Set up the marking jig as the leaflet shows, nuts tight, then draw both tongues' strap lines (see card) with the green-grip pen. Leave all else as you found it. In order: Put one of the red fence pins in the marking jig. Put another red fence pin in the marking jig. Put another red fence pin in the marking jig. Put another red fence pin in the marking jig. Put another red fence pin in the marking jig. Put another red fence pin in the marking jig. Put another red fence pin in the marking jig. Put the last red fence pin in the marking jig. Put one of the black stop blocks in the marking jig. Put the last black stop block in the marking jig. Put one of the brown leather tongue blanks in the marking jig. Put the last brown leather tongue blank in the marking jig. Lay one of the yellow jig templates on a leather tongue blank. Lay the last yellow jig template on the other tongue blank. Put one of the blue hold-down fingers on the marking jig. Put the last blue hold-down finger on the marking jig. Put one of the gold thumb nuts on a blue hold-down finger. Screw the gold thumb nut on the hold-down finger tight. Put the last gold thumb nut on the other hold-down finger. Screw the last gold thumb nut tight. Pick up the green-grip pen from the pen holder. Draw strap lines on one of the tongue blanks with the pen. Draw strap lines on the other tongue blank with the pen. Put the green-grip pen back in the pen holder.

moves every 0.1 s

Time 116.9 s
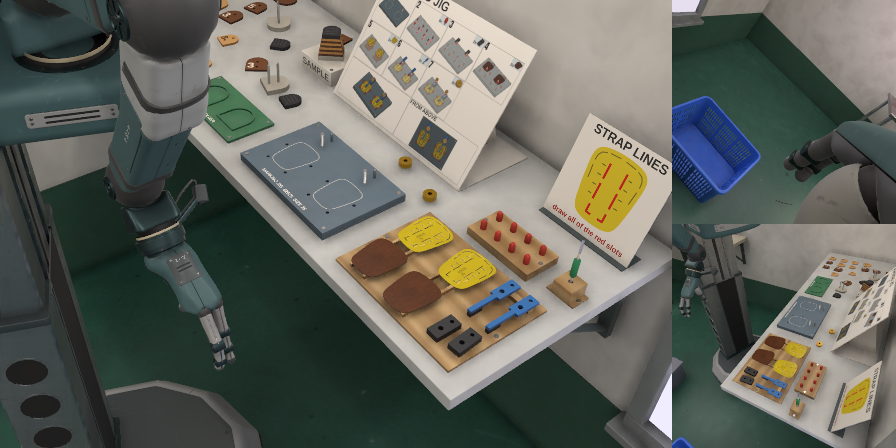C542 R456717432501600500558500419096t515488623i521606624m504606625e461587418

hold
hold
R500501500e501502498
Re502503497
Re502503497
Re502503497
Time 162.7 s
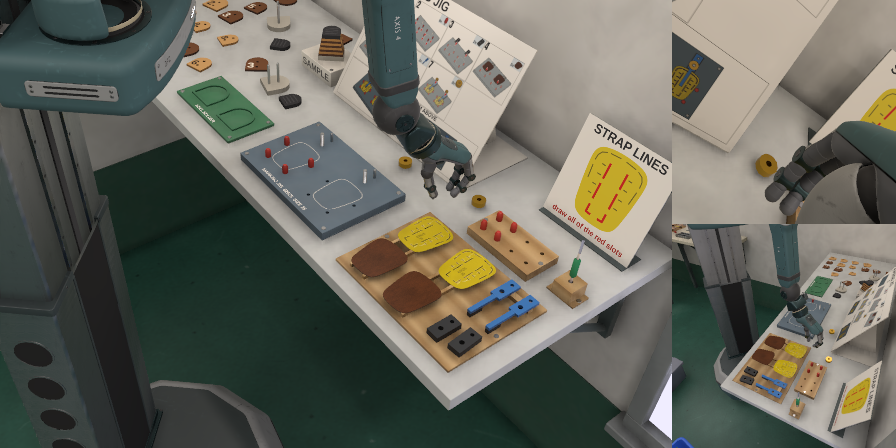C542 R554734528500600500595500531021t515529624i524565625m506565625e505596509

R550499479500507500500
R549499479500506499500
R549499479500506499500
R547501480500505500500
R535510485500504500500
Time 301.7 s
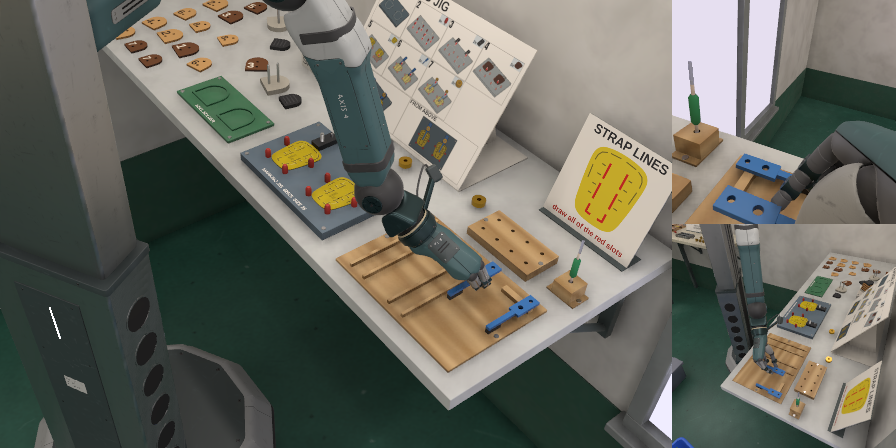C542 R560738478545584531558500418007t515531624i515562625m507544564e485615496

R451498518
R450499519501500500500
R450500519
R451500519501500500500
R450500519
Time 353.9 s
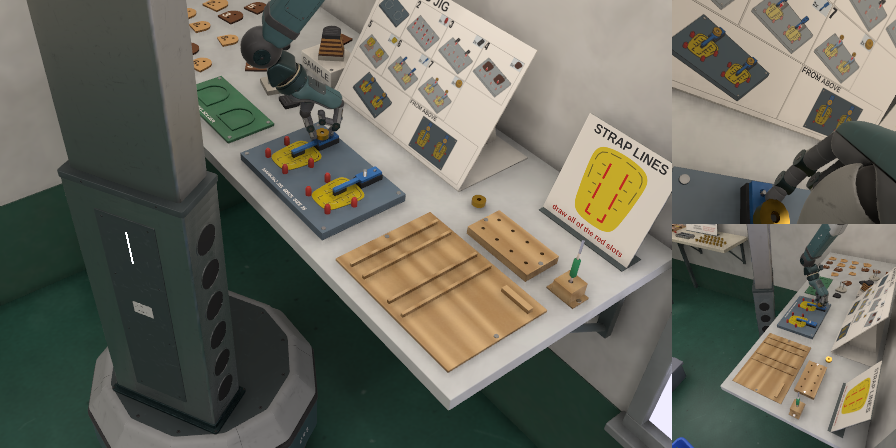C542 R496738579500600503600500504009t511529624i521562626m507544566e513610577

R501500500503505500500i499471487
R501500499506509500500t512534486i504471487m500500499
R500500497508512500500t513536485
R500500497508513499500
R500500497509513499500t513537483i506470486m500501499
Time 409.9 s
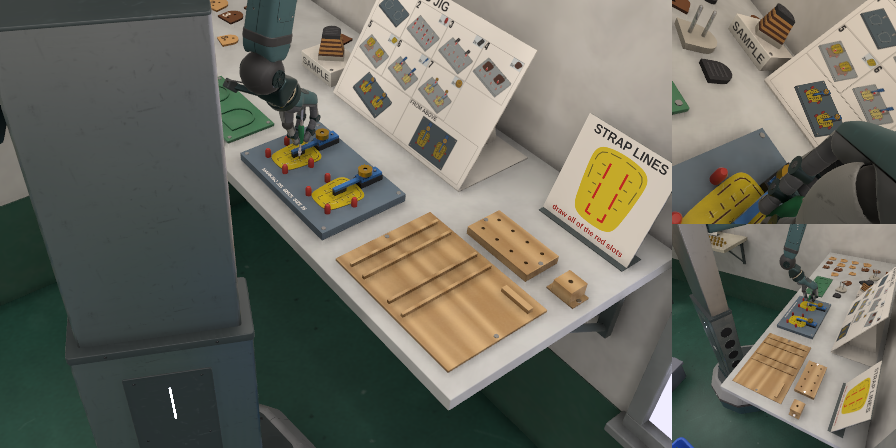C542 R485733568500600500560500580002t515538623i524553626m505557625e480594555

hold
R499499499
R498498498
R500497500
R503498502
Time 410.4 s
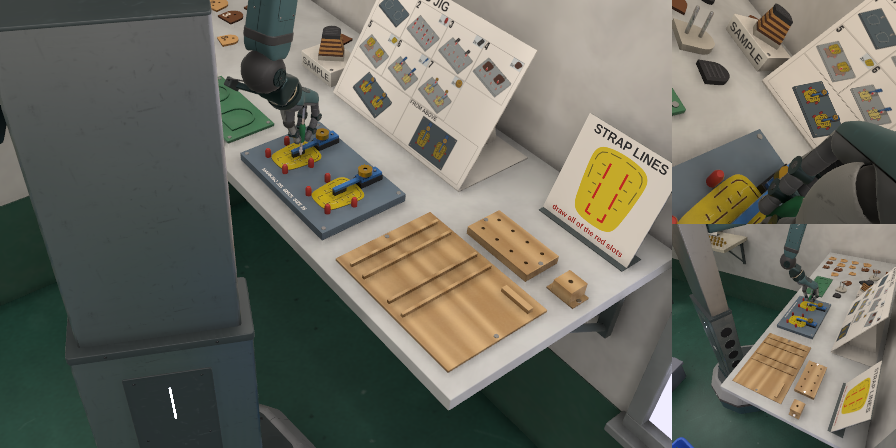C542 R485733568500600500560500580002t514538623i524553626m505558625e480593555

R503499502t500508498i499495498
hold
hold
hold
R501500500t501509497m500493497
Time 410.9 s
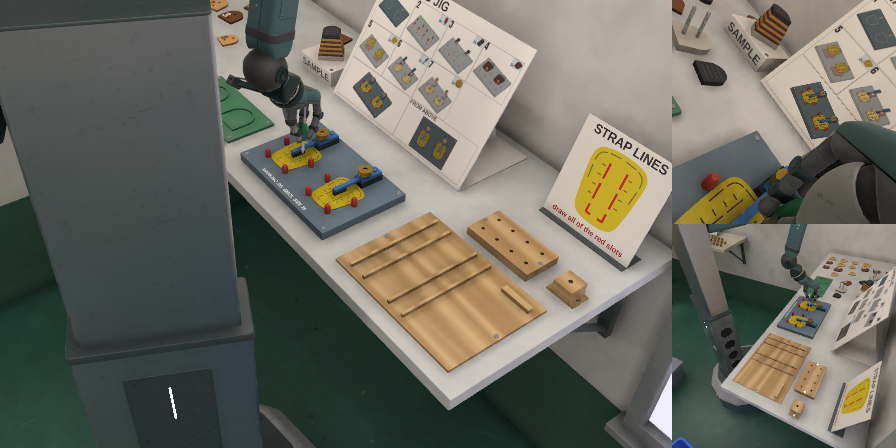C542 R486732569500600500560500580001t514538624i524552625m505558625e480593555

R502501500
R501502500500501500500
R500503499
R500502500500500500500
hold
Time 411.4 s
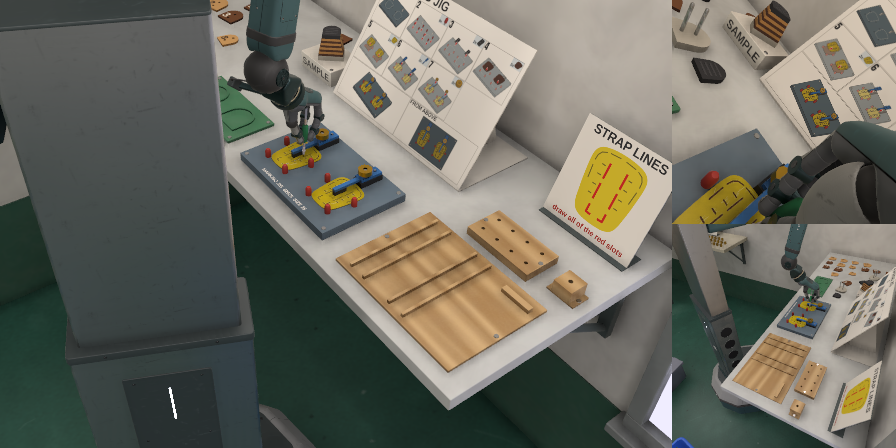C542 R486733569500600500561500580001t515538624i524552625m505557625e480593555

R500500500
hold
hold
R498500498
R497500497
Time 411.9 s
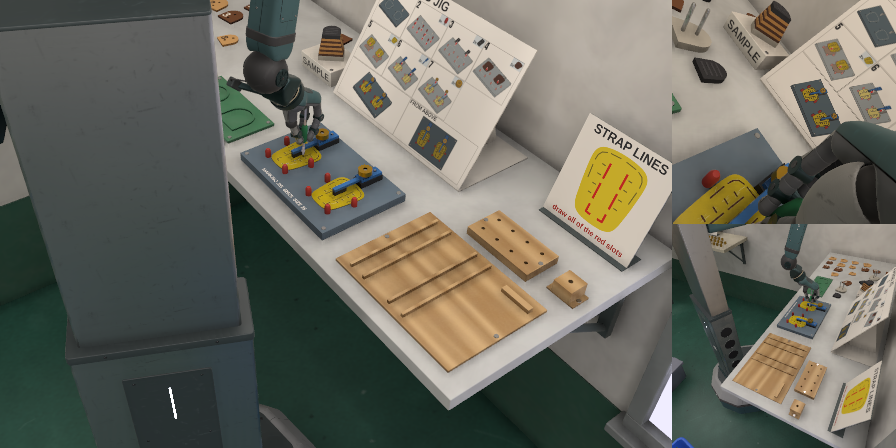C542 R486733569500600500560500580001t515538624i524552625m505557625e480593555

R497500498
hold
R502500502
R505500504
R507500505
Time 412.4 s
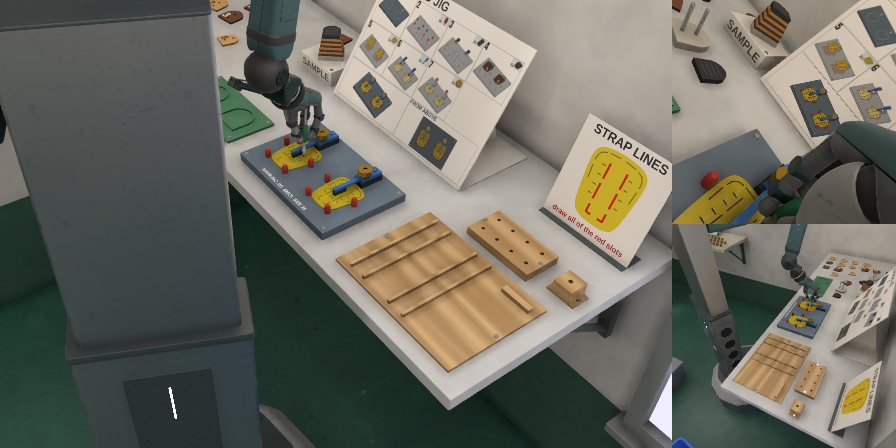C542 R487733569500600500560500580001t515538624i524552625m505557625e480593555

R507500505500501500500
R507500505
R507500505
R507500505500501500500
R507500504
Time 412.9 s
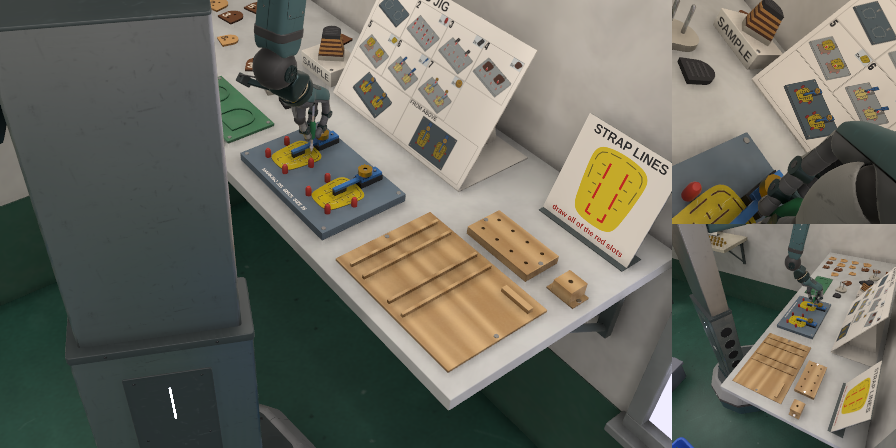C542 R490733572500600500562500579001t515538624i524552625m505557625e481593554

R505500503
hold
R499499500
R497497498
R497489498
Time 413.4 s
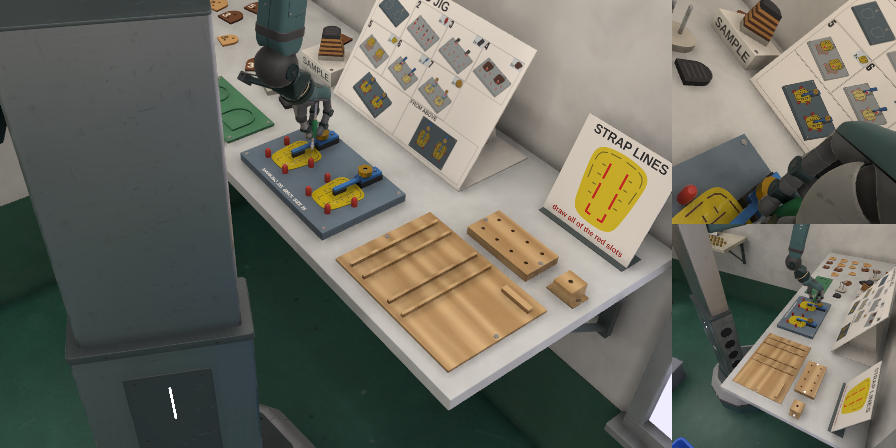C542 R491732572500600500562500579001t515538624i524552625m505557625e481592554

R495482498500499500500
R480485496500496500500
R464493493500493500500
R464501493500493500500
R473507495500494500500
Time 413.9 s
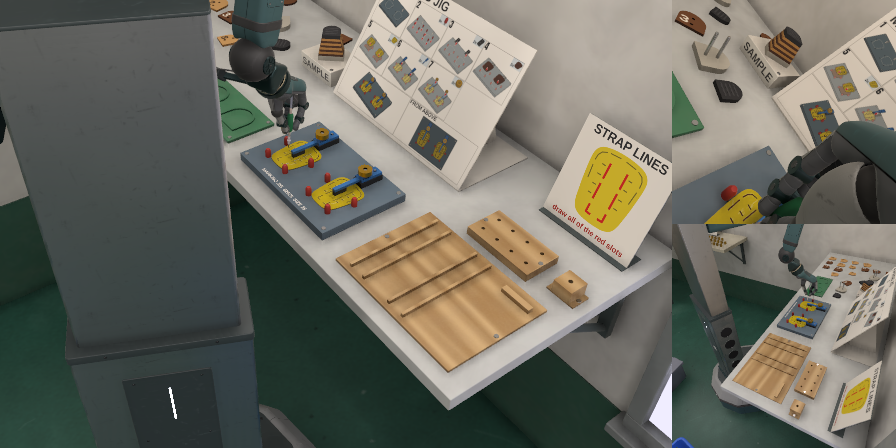C542 R478728569500600500555500584001t515538624i524552625m505557625e476588557

R485512497
R494515499
R499510501
hold
R500500500
hold
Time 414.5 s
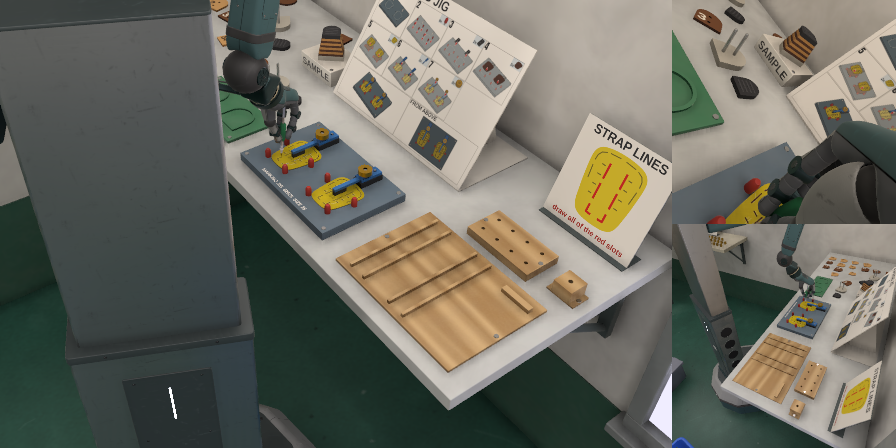C542 R475732569500600500553500585001t515538624i524552625m505557625e474594559

hold
hold
R500501499
R500502499
R500503500m500492496
hold
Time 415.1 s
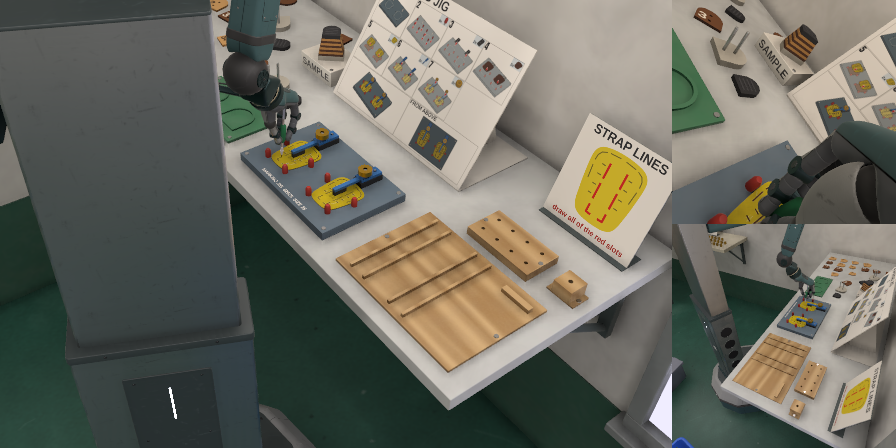C542 R475733569500600500553500585001t515538624i524552625m506557625e474595559

hold
hold
R498501498
R497501497
R496501497499499500500
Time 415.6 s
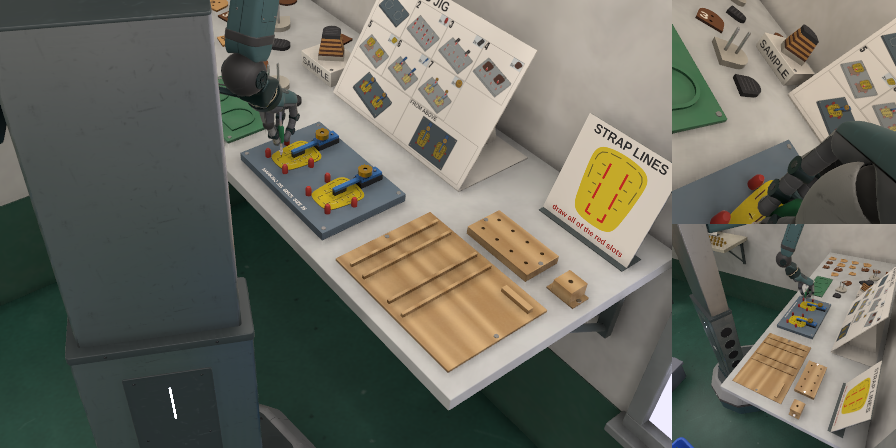C542 R475733568500600500553500585001t515538624i524551625m506557625e474595559

R495501497
R495500497
R495500497500500500500
R496501498
R498501498
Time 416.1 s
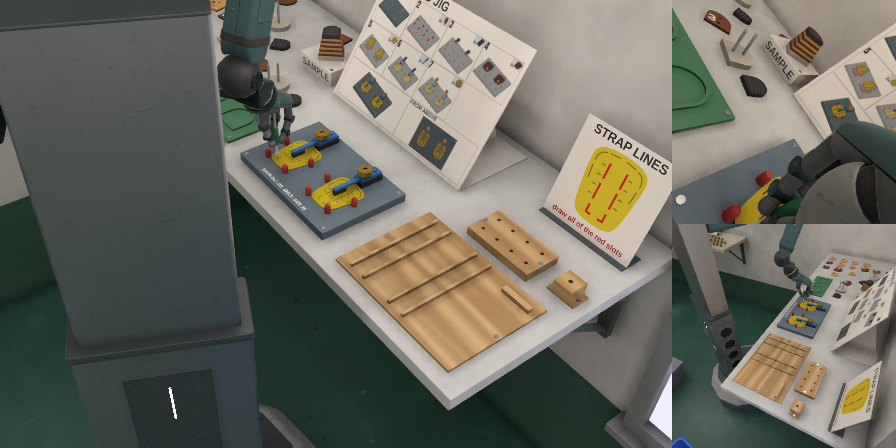C542 R472733566500600500552500585001t515538624i524551625m506557624e473595560

R501500498
R503500498500501500500
R504500498t499508498i500498499m500494498
R504500497500502500500
R504500497
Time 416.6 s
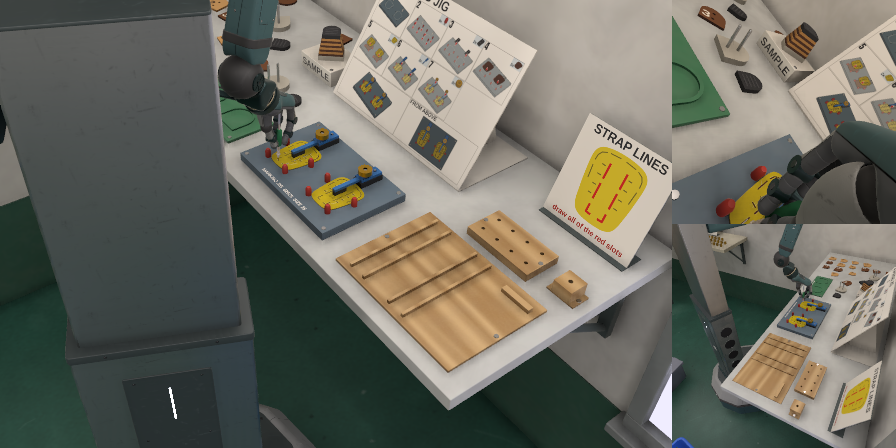C542 R474733565500600500554500584001t515538624i524551625m506557625e474595559

R504501497500501500500t499506498i499499500m500495498
R503501498500501500500m500494497
R502500499
R500499501t500507498i499498499
R499498504500499500500
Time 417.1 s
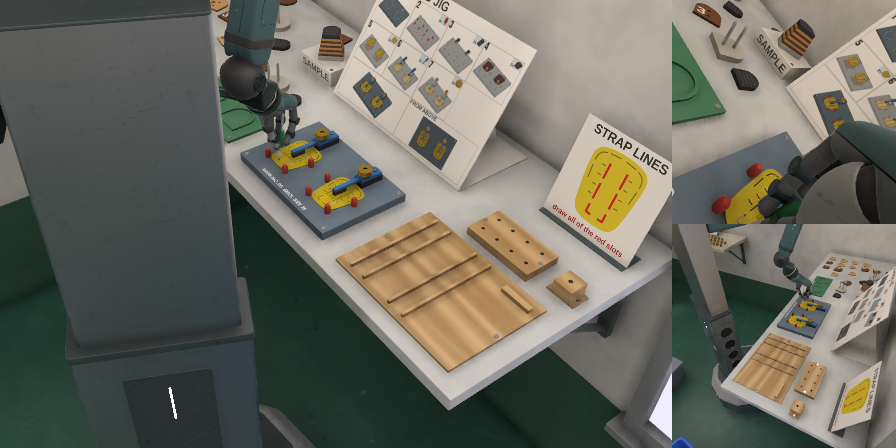C542 R475733565500600500555500584002t514538624i524552625m506557625e475595558

R501498507
R505498510
R507499510t500506498
R506499509
R503500506
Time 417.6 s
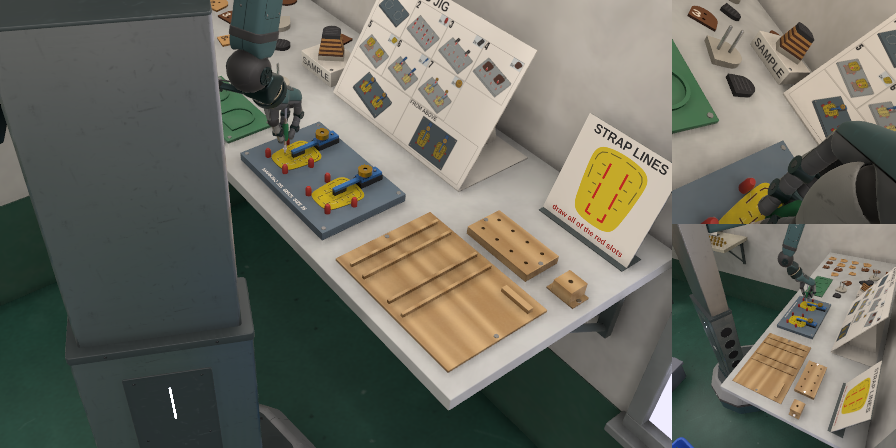C542 R477732570500600500554500584002t515537624i524552625m506557625e475593559

Rt500507498
R500500500
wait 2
R499500499
R499500498
hold
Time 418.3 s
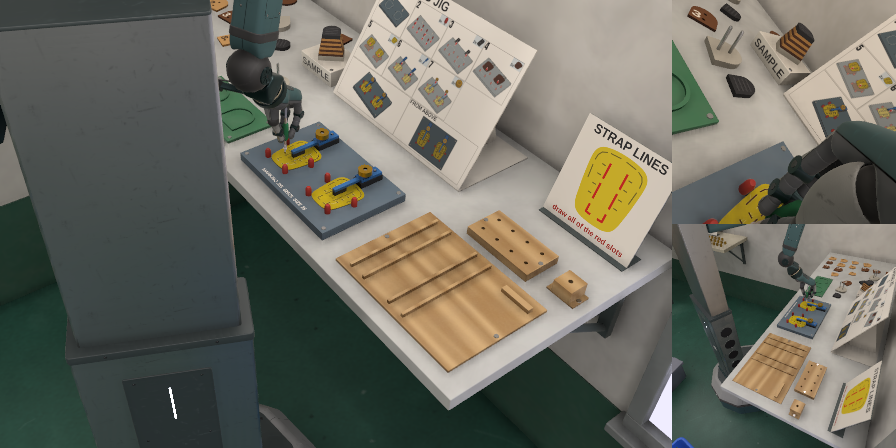C542 R477733569500600500554500584002t515537624i524552625m506557625e475594559

hold
R500502500
R500503500
hold
hold
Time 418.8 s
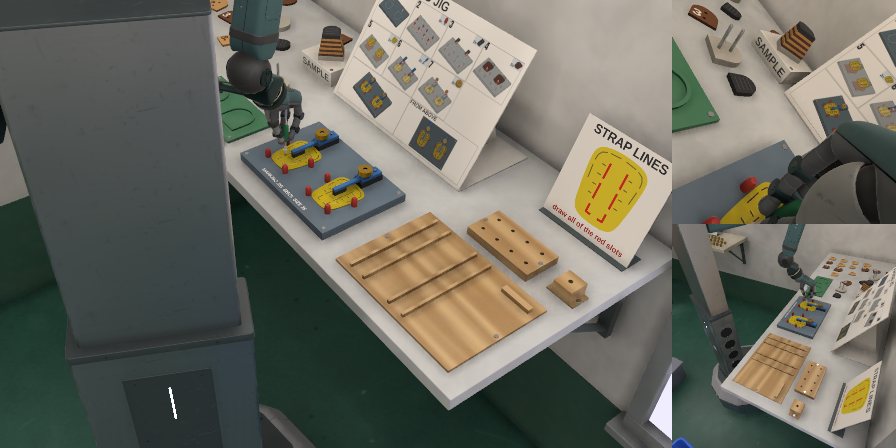C542 R477733569500600500554500584002t515537624i524552625m506557625e475594559

R503500502
R506500505
R508500506500501500500
R508500505
R508500505500501500500
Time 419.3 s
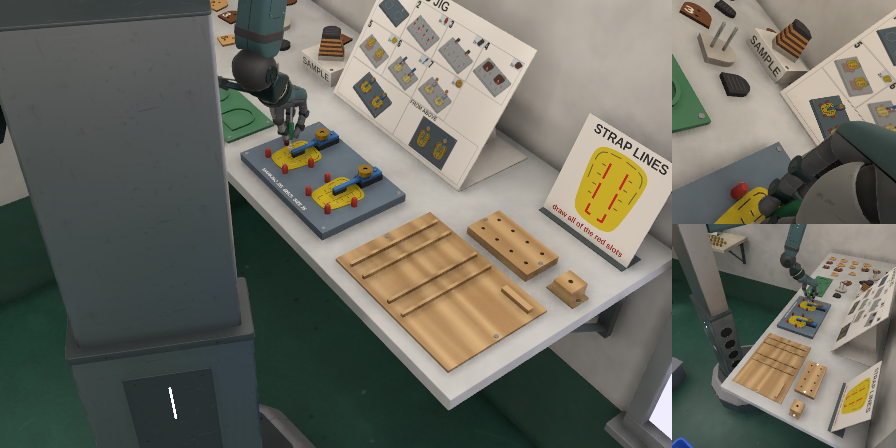C542 R479733571500600500555500584002t515537624i524552625m506557625e476594558

R508500505500501500500
R506500504
hold
R499499499i500499500
R498498498
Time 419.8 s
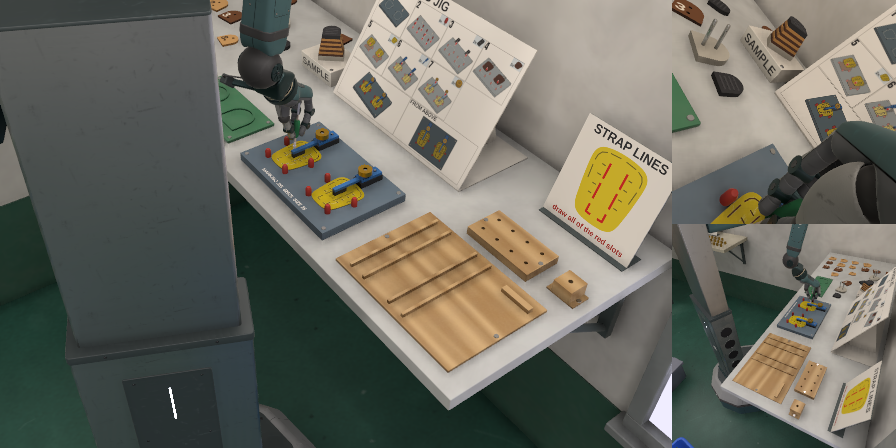C542 R482733573500600500556500583002t515538624i524552625m506557625e476593558

R500498500
R503498502
R503499502
hold
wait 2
R500501501
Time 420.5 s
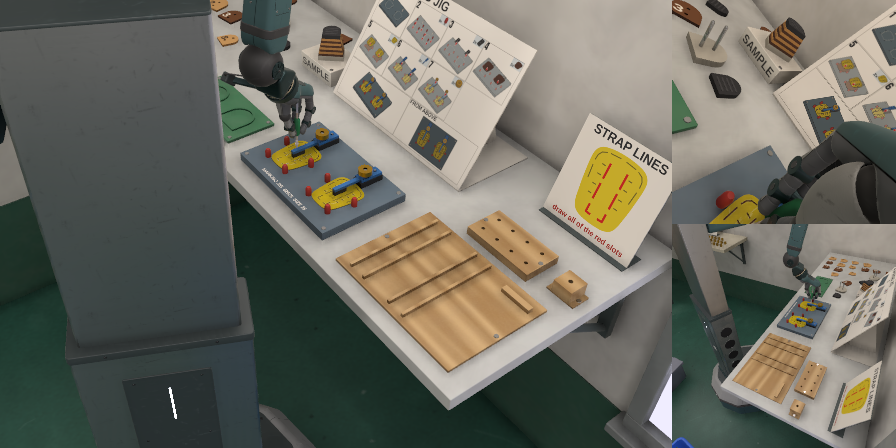C542 R483732573500600500556500583002t515538624i524552626m506557625e476592557

R500502501
R500503500
hold
hold
R503501502500501500500t500509497i499498499
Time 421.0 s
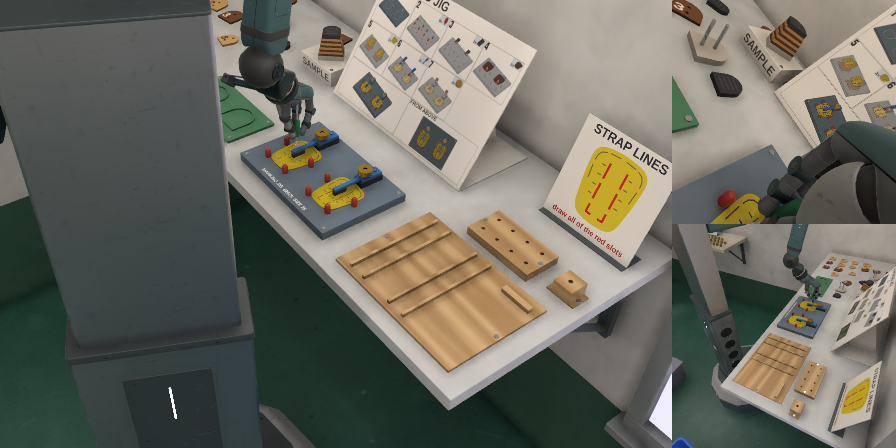C542 R482733573500600500556500583002t515538624i524552625m506557625e476593557

R506501505t500507498i500499499
R507500506500501500500
R508500505t500508497i500498499
R508500505500501500500t500506498i499499500
R507500505
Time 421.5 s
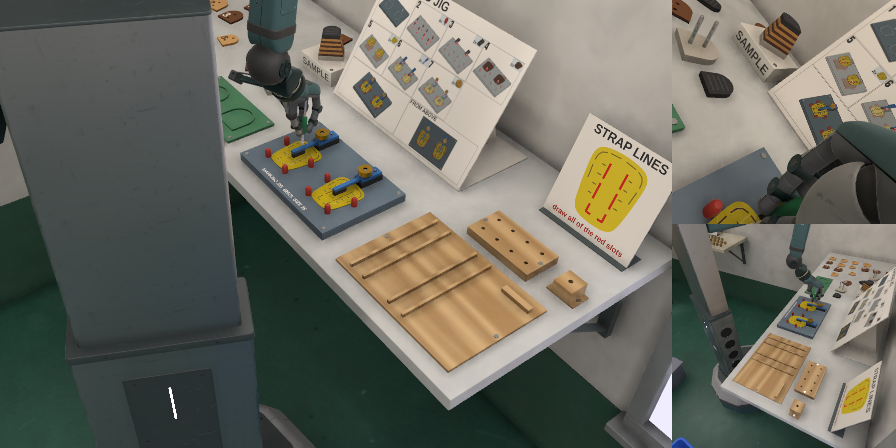C542 R486733576500600500557500582001t515538624i524552625m506557625e477593557

R505500504
hold
R500499499
R498497498
R498490498
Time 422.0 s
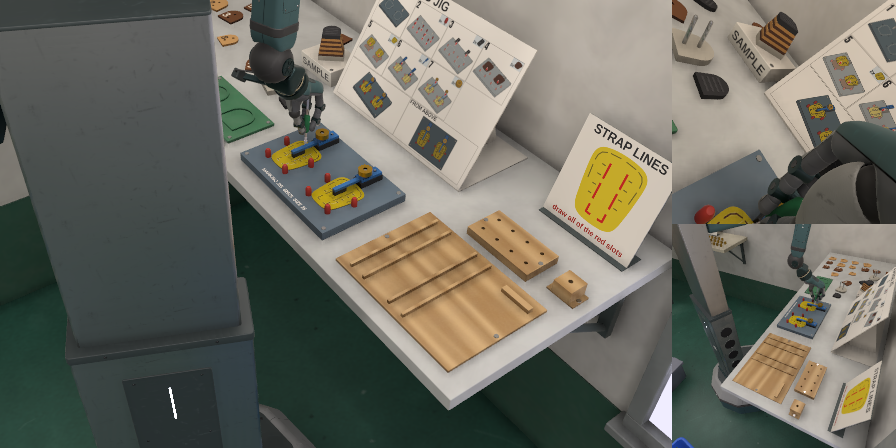C542 R487733577500600500557500582002t515538624i524553626m506557625e478592557

R499483496
R499483483500503500500
R498488469500505500500
R499494468500505500500
R500498476500504500500t499508498i499497499m500493497
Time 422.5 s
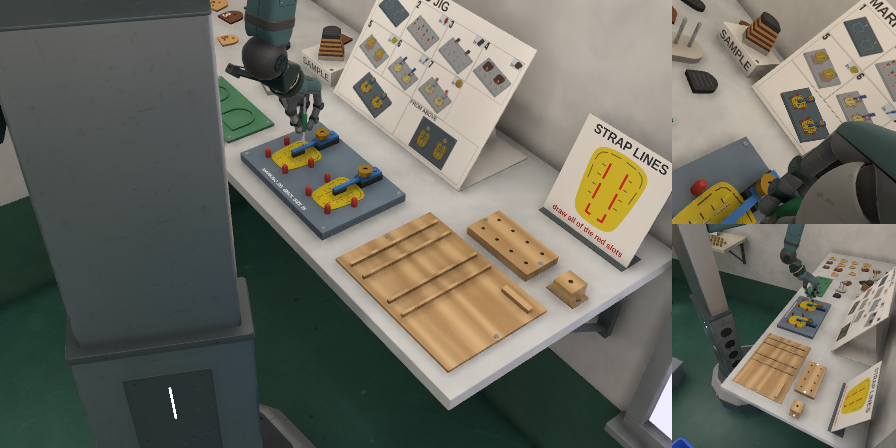C542 R486726566500600500562500579002t515538624i524553626m506557625e481586553

R500500487t499507498m500494497
Rt499506498i500498499
R500500499
hold
R499500500
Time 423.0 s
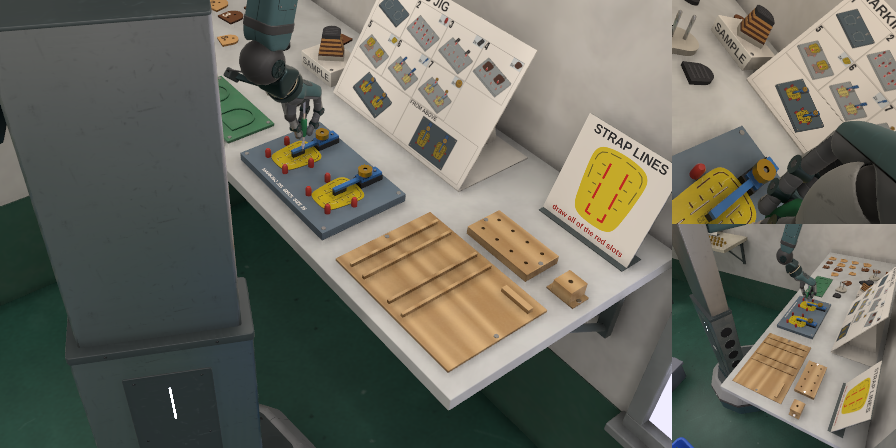C542 R486726563500600500563500578002t515538624i524552625m506557625e482587552

R491501500500498500500
R484503500500496500500
R482507500500496500500
R485511500500496500500
R491514501
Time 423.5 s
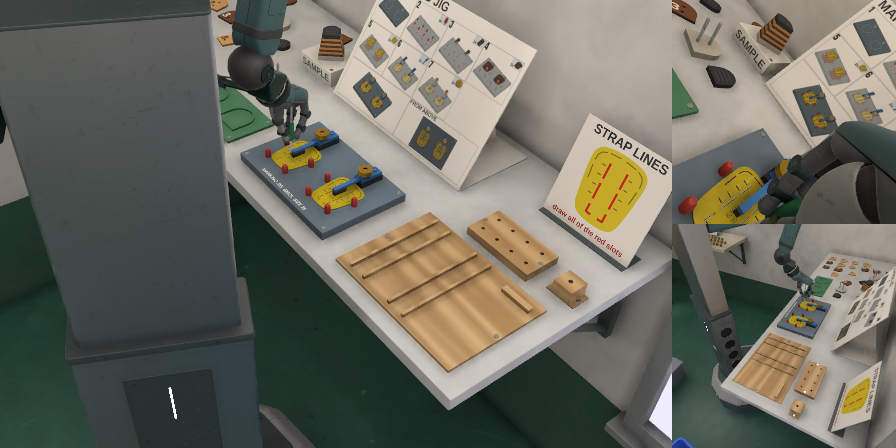C542 R479729563500600500559500581002t515538624i524552625m506557625e479590556

R497514501
R499509500
hold
hold
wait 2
R501501499
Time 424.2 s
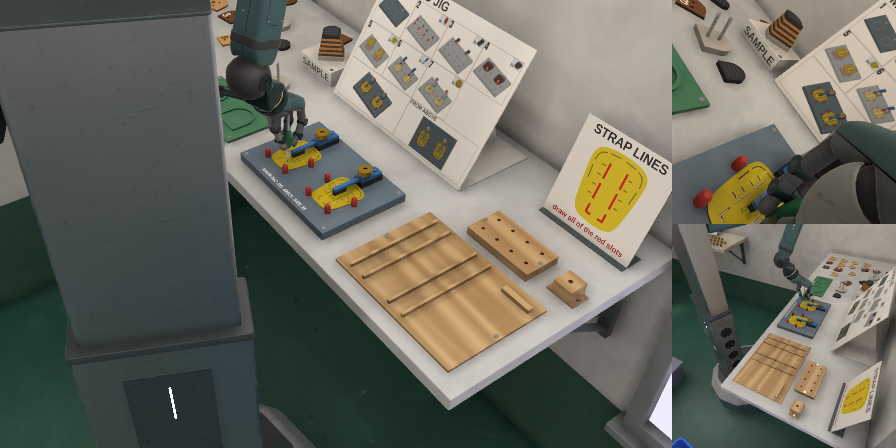C542 R479732563500600500558500581002t515538624i524552625m506557625e478595556

R501502499
R500503500
hold
Rt500508498
hold
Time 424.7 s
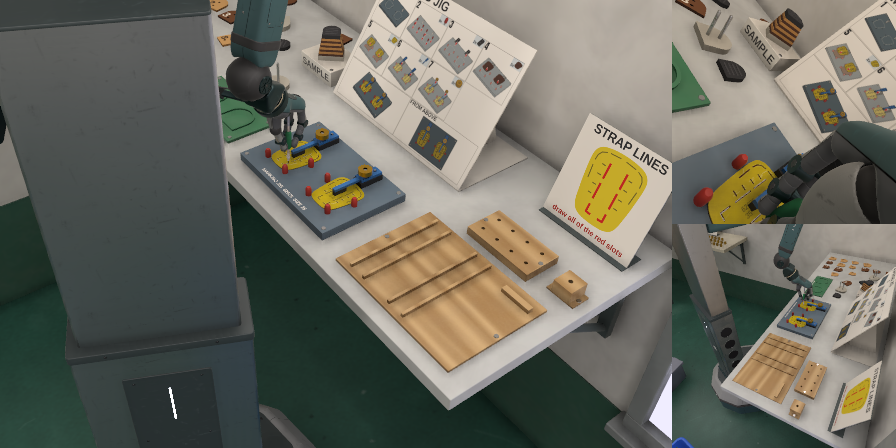C542 R479733563500600500558500581002t515538624i524552625m506557624e478595556

Rt500510497m500493498
Ri499498499m500493497
R502501501
R503501503i499497499
R503501503
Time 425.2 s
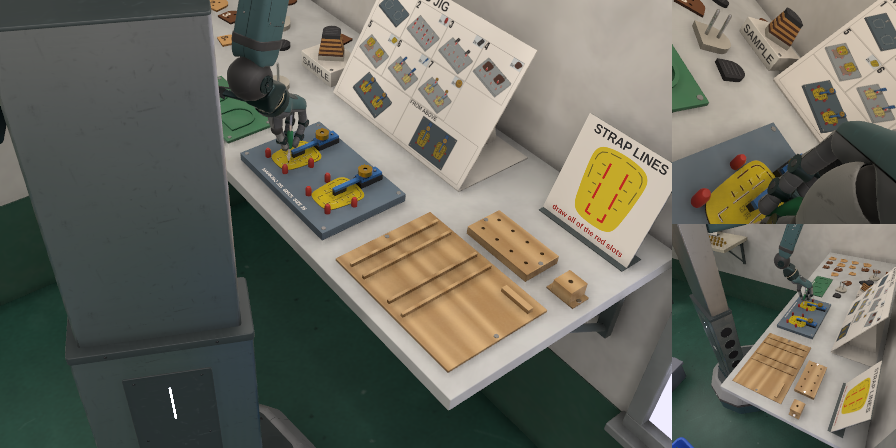C542 R479733563500600500558500581001t515538624i524552625m506557625e479595556

R502501501500501500500
R499501499t500508498i499498500
R497501497500500500500t500509497
R495501497t500510496i499497499
R495501497500499500500
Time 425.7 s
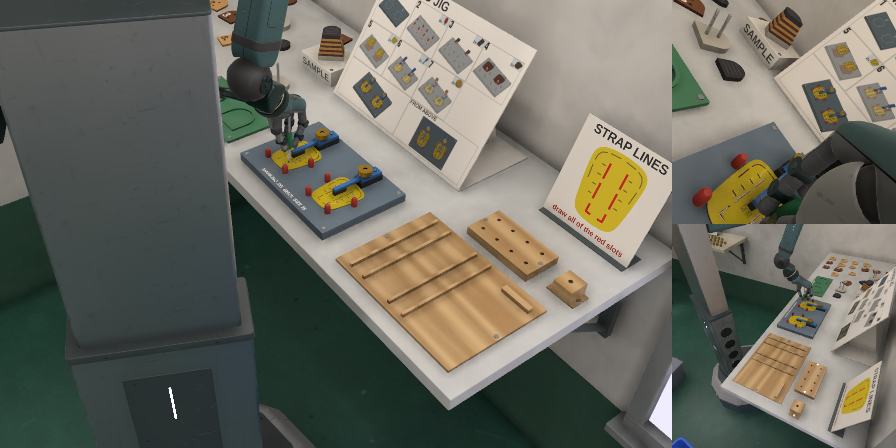C542 R479733563500600500559500581001t515538624i524552626m506557625e478595556

R495501496
R495500496
R495500496500499500500
R495501497t500508497i499499499
R496500498t500506499m500494498
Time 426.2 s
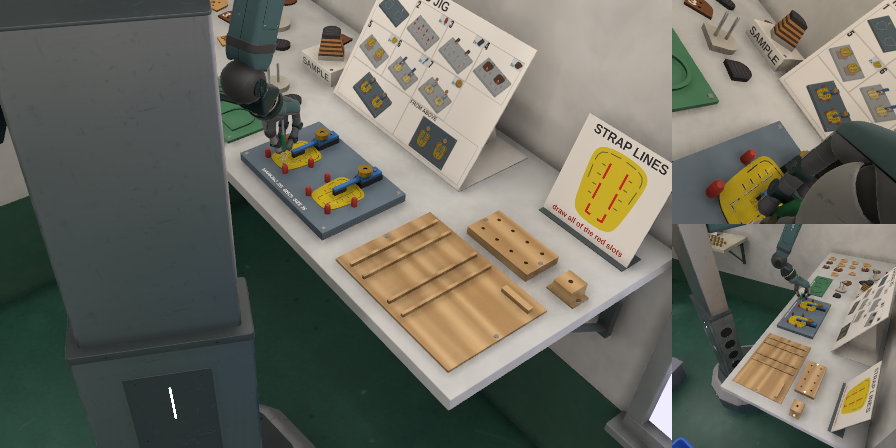C542 R476733561500600500557500582001t515538624i524552625m506557625e478596557

Rt500507498i500499500
R499500501500499500500m500495498
R498500503
R498500505500499500500
R499500505500499500500
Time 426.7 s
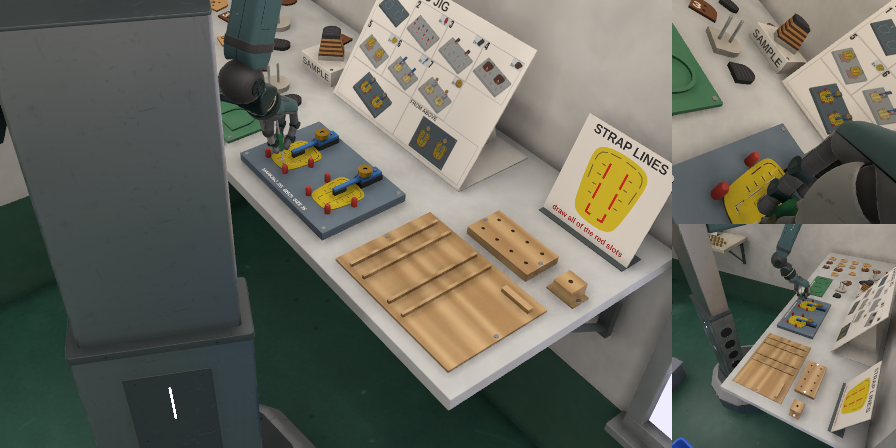C542 R475733562500600500556500583002t516537624i524552626m506557625e477596557

R499500505500499500500
R499500505500499500500
R499500504
hold
R501499499
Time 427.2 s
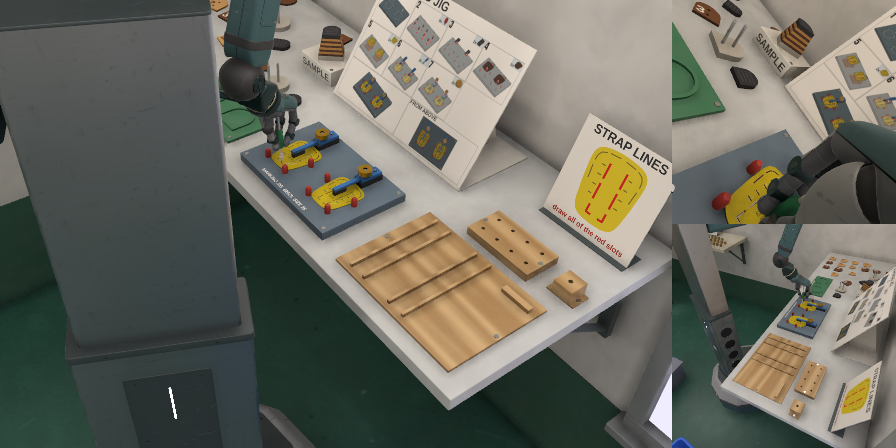C542 R475733564500600500555500583002t516538624i524552626m506557625e476596558

R502497497500501500500
R501491498
R503485499500501500500
R514484500500504500500
R525487499500506500500
